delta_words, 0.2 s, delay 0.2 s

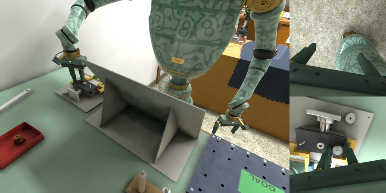R -315 413 655, 0 100 -1, -98 0 17, 34. L 498 690 579, 0 100 0, -100 0 -8, 110. Base. Camera 1277, 3 61 79, 100 -4 0

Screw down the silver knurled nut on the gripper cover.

R right 0 ccw 11 B500500500
